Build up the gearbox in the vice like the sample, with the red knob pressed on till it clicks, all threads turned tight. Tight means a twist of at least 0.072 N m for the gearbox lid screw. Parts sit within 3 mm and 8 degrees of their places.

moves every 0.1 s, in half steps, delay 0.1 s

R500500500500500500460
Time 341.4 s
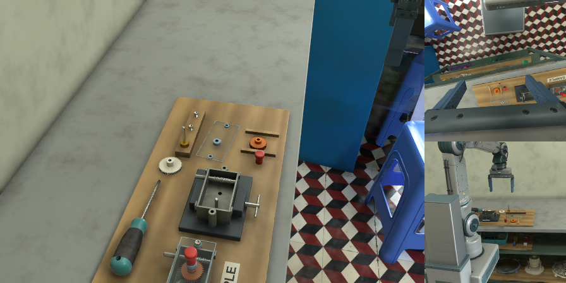C542 R569588399500600500466500406110e635507345

R487506500500500500460
R467518501500498500460
R441532502500498500460
R421544503500496500460
R408550502500496500488
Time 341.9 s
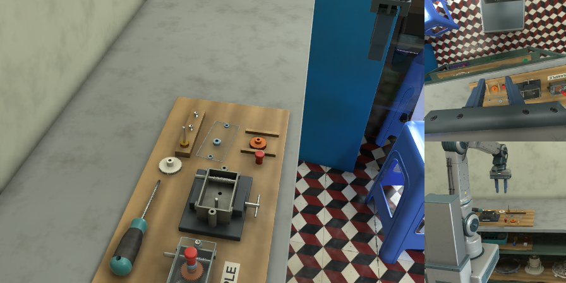C542 R561592399500600500467500406025e630507348

R404554501
R404554504499498502500
R404554504499496502500
R404554504502496501500
R404554501502496501500
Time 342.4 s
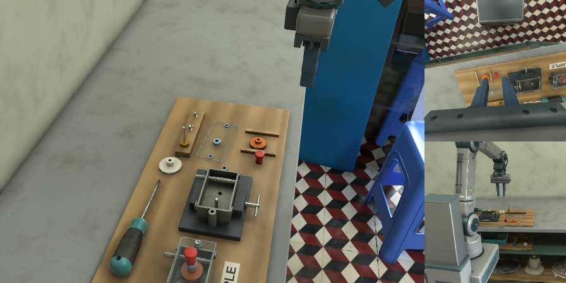C542 R537606400501600500470500405024e609511360

R404552501
R405554503499496502500
R405554503
R405556503502496501500
R405554503502496501500
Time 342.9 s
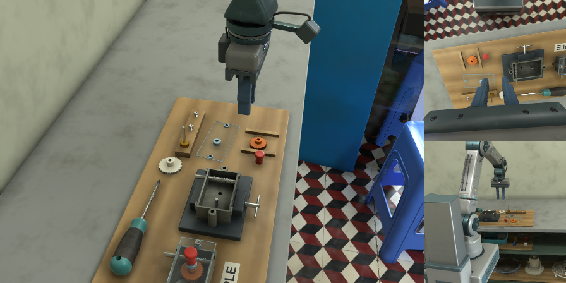C542 R513620401501600500473500404024e587520369

R407556504
R408556502499496502500
R408558502
R414554502502496501500
R421552503502496501500
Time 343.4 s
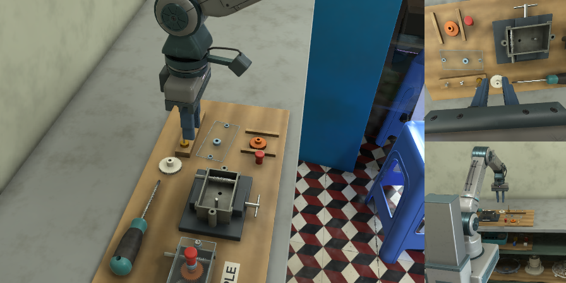C542 R489634401501600500476500403024e566537375

R439544503
R459534502499498502500
R479520500
R492508501
hold
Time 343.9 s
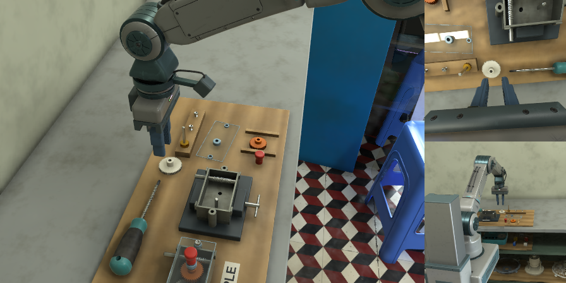C542 R478643402500600500478500403024e555551376

hold
R502500501500498500500
R507508504
R512520508
R513534509
R512544508
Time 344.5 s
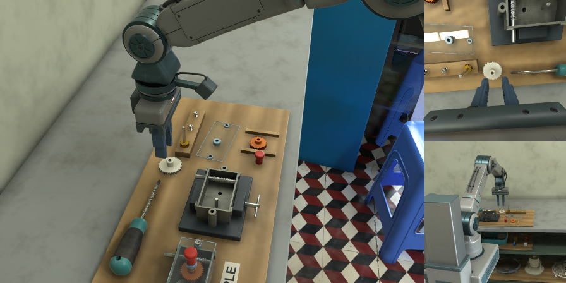C542 R479645403500600500479500402024e555551377

R506544505
R502536501
R500520500
hold
R500500500502500501500
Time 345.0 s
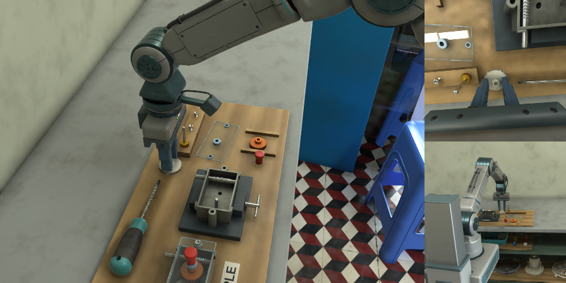C542 R480654404500600500479500402024e554554378

R500500500502500501476
hold
hold
hold
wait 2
R500494500
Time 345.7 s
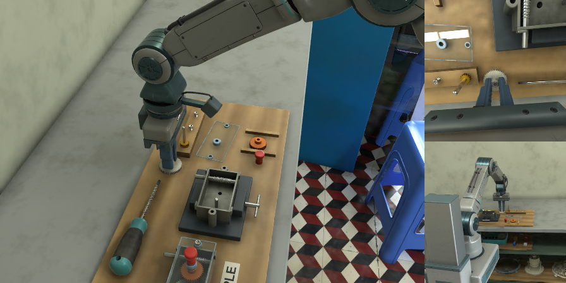C542 R480654404500600500479500402012e554554378

R500488500
R500476500
R503468497
R514456481
R530448462
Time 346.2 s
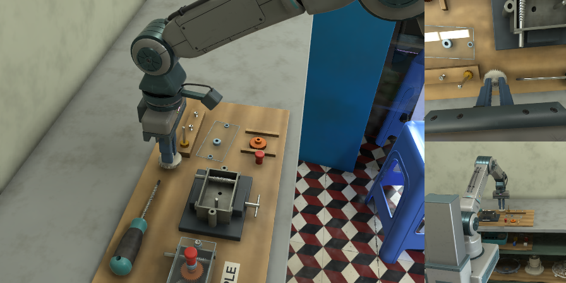C542 R480649403500600500479500402012e555552378

R545448441
R553456429
R559468422
R561476420
R558486426
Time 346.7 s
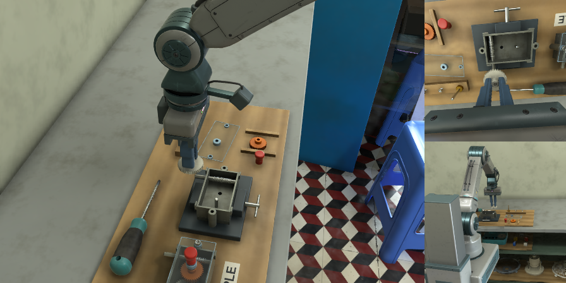C542 R492638387499600501479500402012e565536369

R551496435500498497500
R535508453
R521516473
R509514489
hold
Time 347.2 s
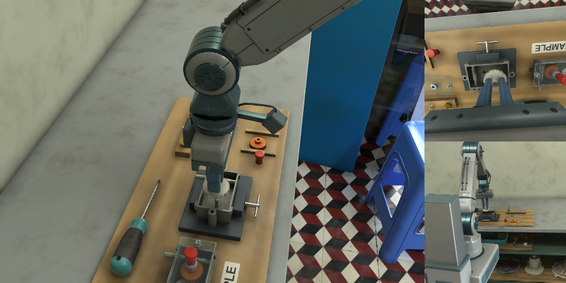C542 R502639375500600501480501402012e572529362

hold
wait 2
R498504499
R500510497499502502500
R498512496
R500512497
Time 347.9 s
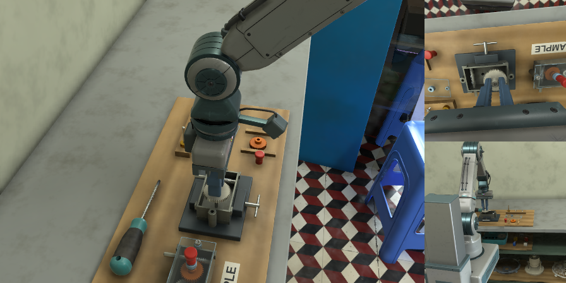C542 R502641374500600500479500402012e571529362

R500512500
R500512500
R500512500
R500512500
R500512500
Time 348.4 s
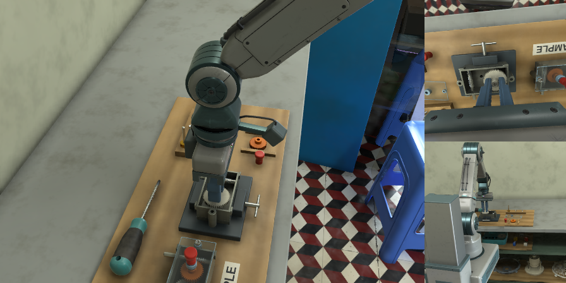C542 R502644374500600500479500402012e570530363

R500512500
R500514500
R500512500
R500512500
R500510500
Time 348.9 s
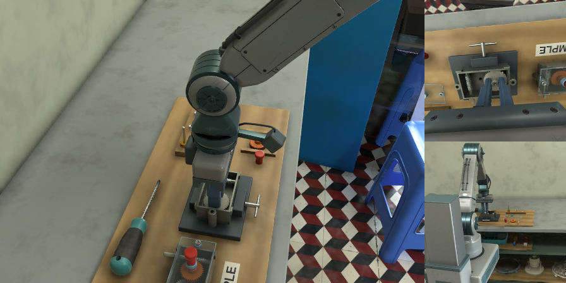C542 R502647374500600500479500402012e568531363

R500510500
R500506500
hold
hold
R500500500500500500510
R500500500500500500506
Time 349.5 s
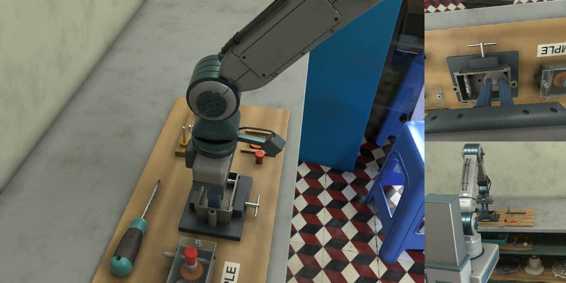C542 R502648374500600500479500402012e567532363

hold
hold
hold
R500496500
R500488500
R500474500
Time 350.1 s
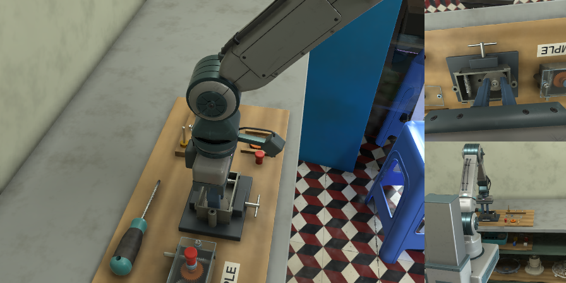C542 R502648374500600500479500402018e568532363

R502462501
R492456522
R482458551
R469466582
R463474598
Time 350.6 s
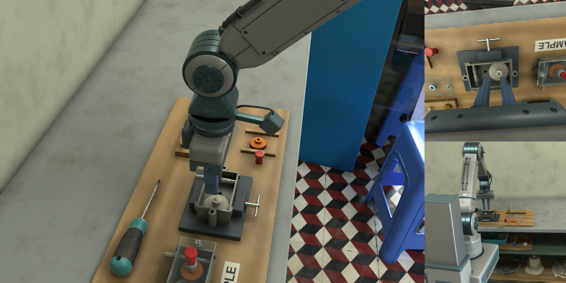C542 R500640378500600500479500402018e571530364

R459480605
R458486607
R461492601
R464500591
R474506570
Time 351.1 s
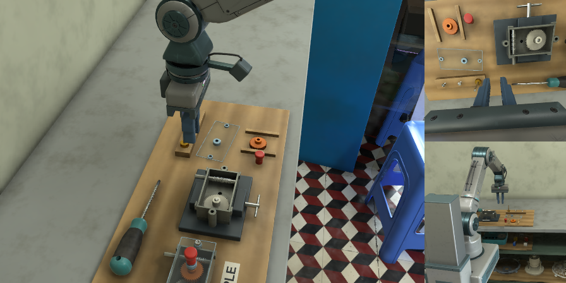C542 R491635404500600500479500402018e565539376

R482512548
R490510523
hold
hold
hold
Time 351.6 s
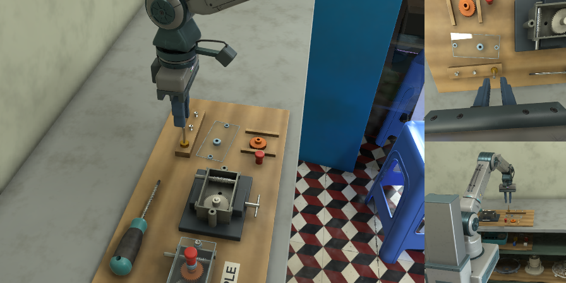C542 R486637415500600500479500402018e561546382

R500500500
R502504501
R502514501
R503526503
R502534501
R502532501
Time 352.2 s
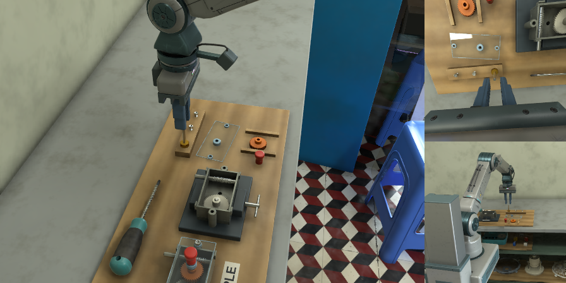C542 R487639415500600500479500402018e561547382

R500526500
R500520500
hold
hold
R499498502500500500482
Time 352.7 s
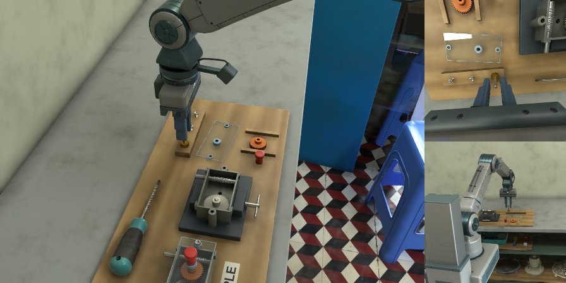C542 R487645415500600500479500402018e559549383

hold
R500500500
hold
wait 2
R500494500
R500486500
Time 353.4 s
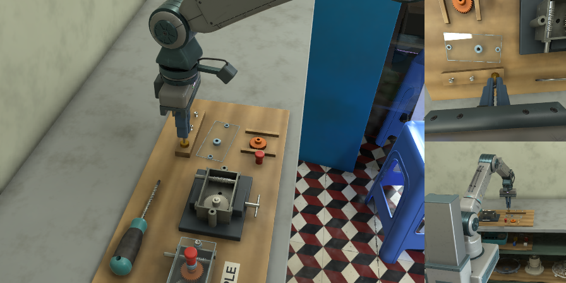C542 R487645415500600500479500402005e559549383

R500472500
R501462496
R512452474
R526446448
R541452422
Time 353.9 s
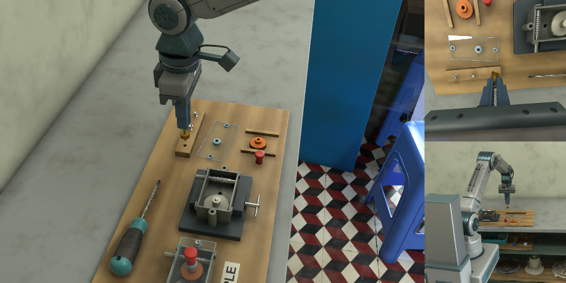C542 R488637412500600500479500402005e562545381

R548464407500498500500
R551480398
R551488398
R545506412
R536522431
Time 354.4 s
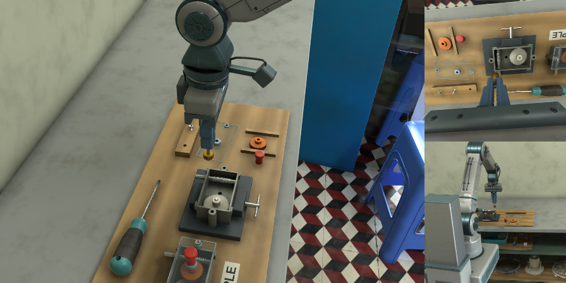C542 R500630388499600500480500402005e573529369

R520534462
R509536487
R500530500
R499522502
R500510500
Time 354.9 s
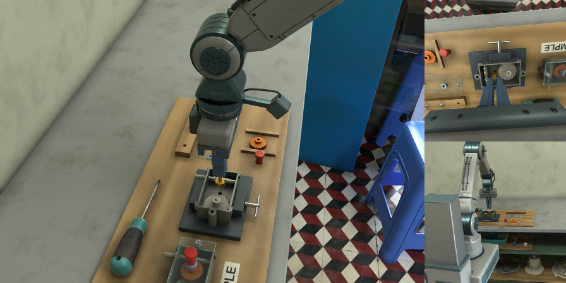C542 R503638381500600500480500402005e574528365

hold
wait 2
R500502500
R500508500
R500512500
R499512502
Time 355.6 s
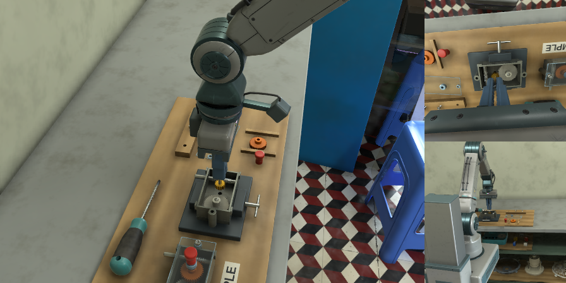C542 R504639381500600500480500402005e573528365

R500512503
R502512501
R500512500
R500512500
R500508500
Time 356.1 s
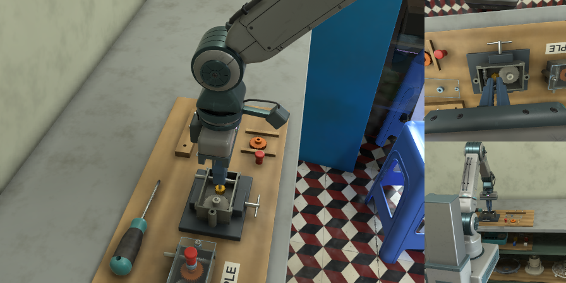C542 R504642381500600500480500402005e571530366

hold
R500500500
hold
hold
R500500500500502500511
hold
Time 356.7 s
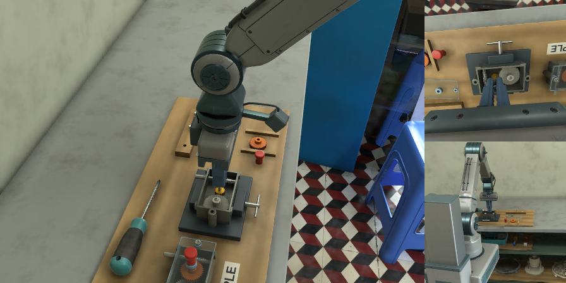C542 R504643381500600500480500402005e571530366

R500500500500500500500
hold
R500498500
R500492500
R500482500
R500470500
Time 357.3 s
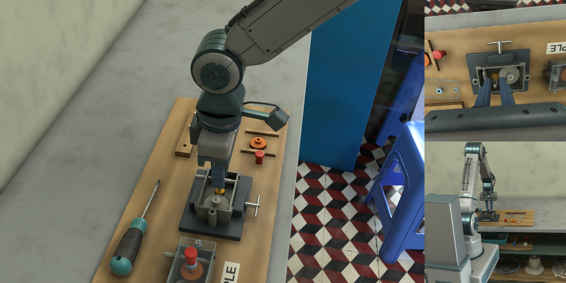C542 R503642381500600500479500402016e571530366

R503462508500500500506
R518460531
R533470560
R546492587
R551516600
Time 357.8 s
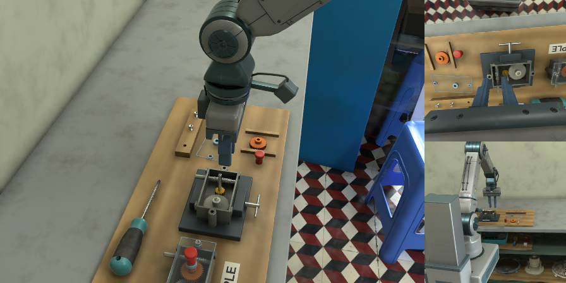C542 R508634389500600500479500402022e576526367

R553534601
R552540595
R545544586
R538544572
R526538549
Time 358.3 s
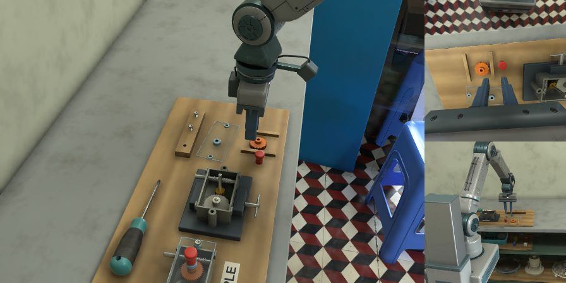C542 R520643413500600500479500402022e579528379

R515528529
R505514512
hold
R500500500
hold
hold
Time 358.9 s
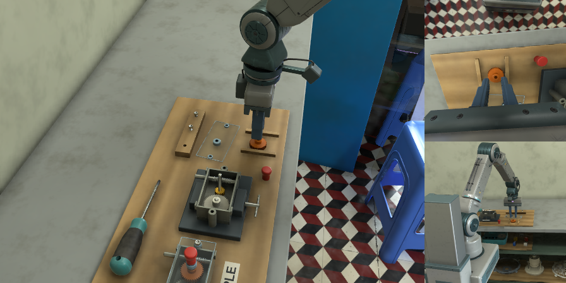C542 R523648418500600500479500402022e579531384

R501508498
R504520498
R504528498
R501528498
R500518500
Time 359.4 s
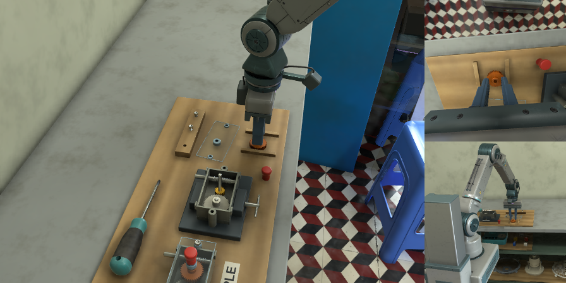C542 R524652418500600500479500402022e578532384

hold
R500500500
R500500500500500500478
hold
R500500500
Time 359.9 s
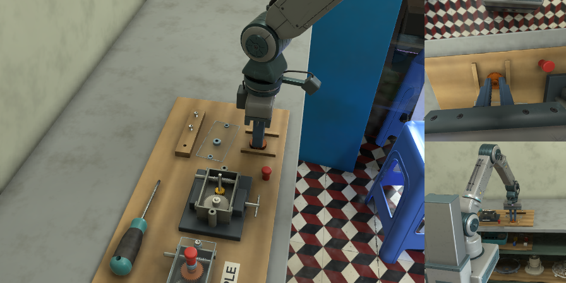C542 R524654418500600500479500402013e576533385

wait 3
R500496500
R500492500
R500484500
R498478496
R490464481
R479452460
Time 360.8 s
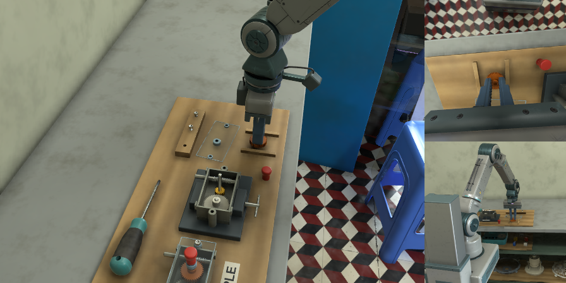C542 R524651418500600500479500402013e578532384

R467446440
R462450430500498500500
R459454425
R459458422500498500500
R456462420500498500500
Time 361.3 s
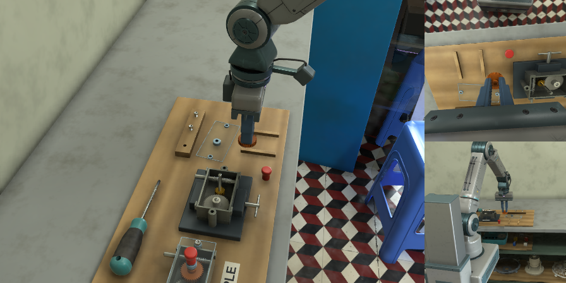C542 R516639404500600500480500402013e579527374

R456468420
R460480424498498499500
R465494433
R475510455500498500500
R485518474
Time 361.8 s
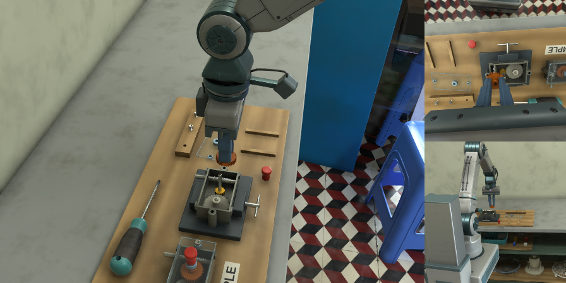C542 R505633384500600500481500402013e576526366

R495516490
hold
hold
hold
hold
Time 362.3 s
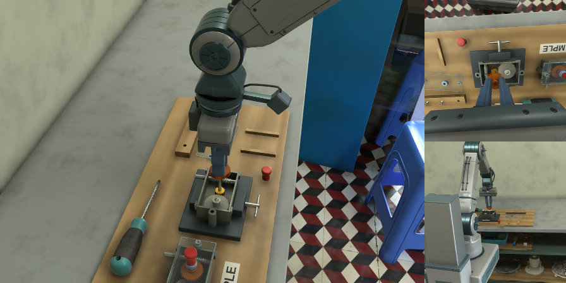C542 R504635381500600500482500402013e574527365

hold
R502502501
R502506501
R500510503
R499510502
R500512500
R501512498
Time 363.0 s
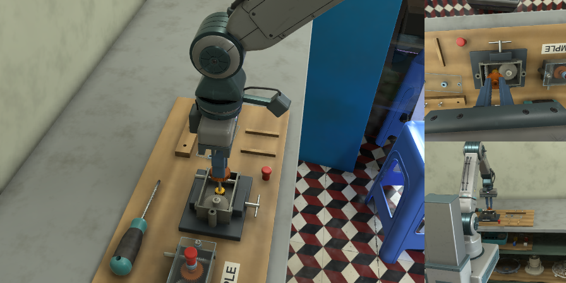C542 R503637381500600500482500402013e574528365

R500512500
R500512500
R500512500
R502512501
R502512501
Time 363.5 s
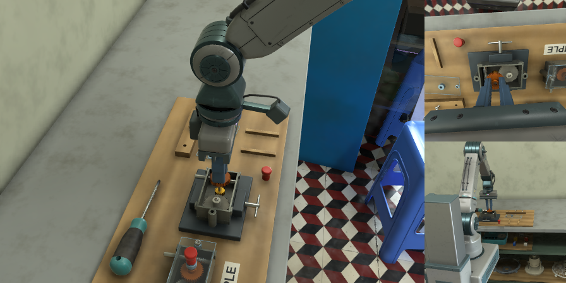C542 R504640381500600500482500402013e572529365

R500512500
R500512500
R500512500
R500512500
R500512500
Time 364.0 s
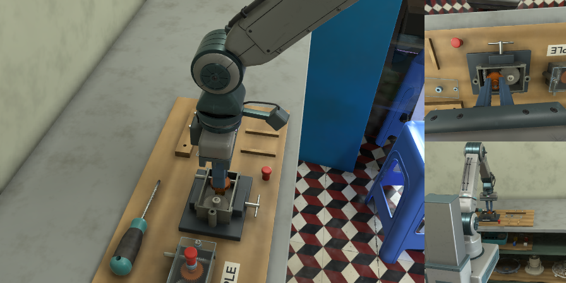C542 R504643381500600500482500402013e571530366

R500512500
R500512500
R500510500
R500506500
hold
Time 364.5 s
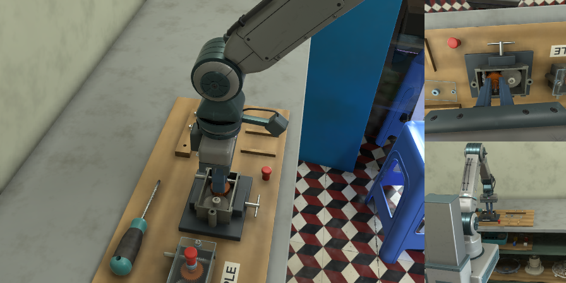C542 R504646381500600500482500402013e570531366

hold
R500500500500500500510
R500500500500500500506
hold
hold
R500496500
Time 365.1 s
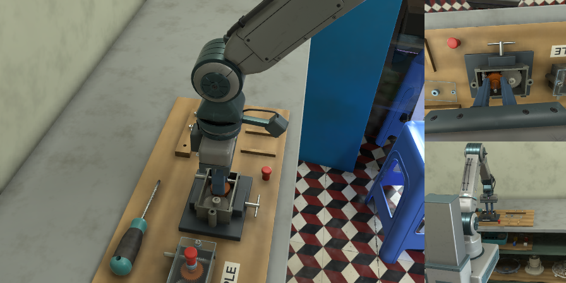C542 R504646381500600500482500402019e569531366

R500486500
R500472500
R500454500
R500448503500496500507
R501458511500486500500
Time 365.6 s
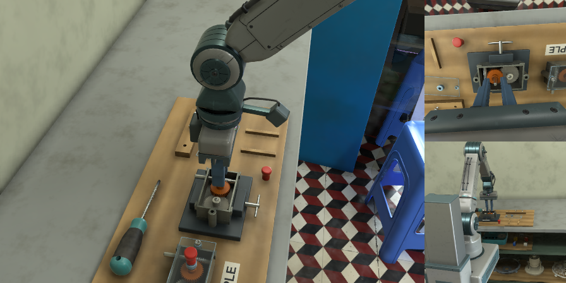C542 R503640381500600500482500402019e572529366

R500476524500474500500
R498490536500466500500
R497496540500462500500
R499502541500460500500
R499506541500458500500
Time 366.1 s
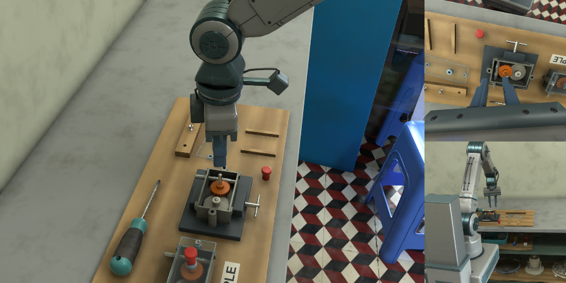C542 R503635389500600500508500400026e575528369

R499508541500458500500
R499510541500460500500
R497510543500460500500
R499512541500460500500
R499514541500460500500
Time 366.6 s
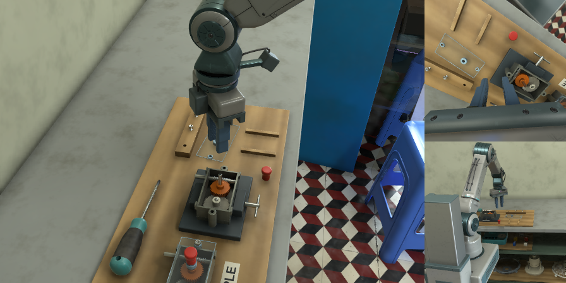C542 R503637399500600500542500409026e574531377

R500514540500460500500
R499516538500460500500
R499516538502460501500
R499518538502460501500
R499520538500460500500
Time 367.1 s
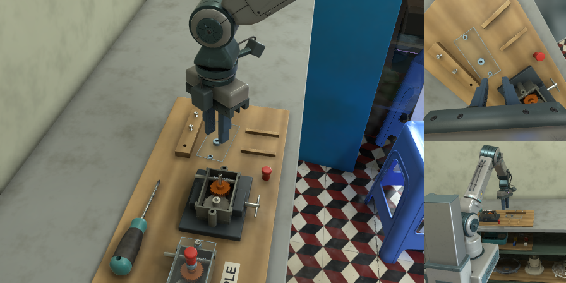C542 R503641409500600500571500430026e574536385

R497522537500458500500
R498524533499460502500
R499522528499460502500
R500522521500462500500
R500520513502468501500
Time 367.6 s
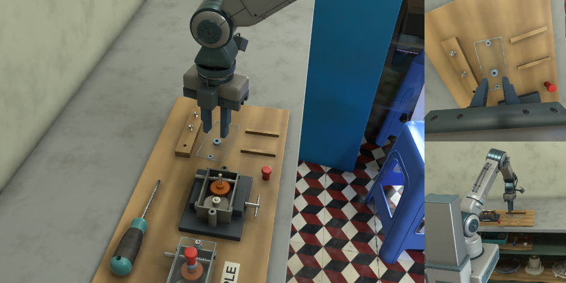C542 R503647417500600499591500459026e573541393

R499512504502476501500
R502506501
hold
R500500500
hold
R500500500
R500510500
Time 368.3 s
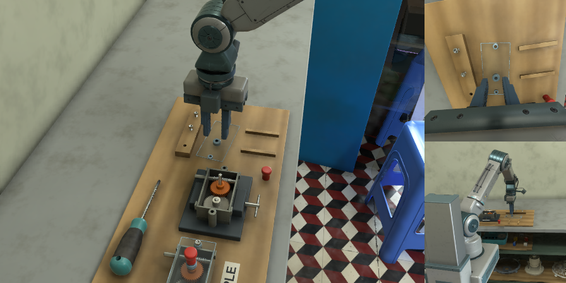C542 R502649418500600500596500472026e573543396

R503520500
R503528500
R503526500
R501518498
R500508500
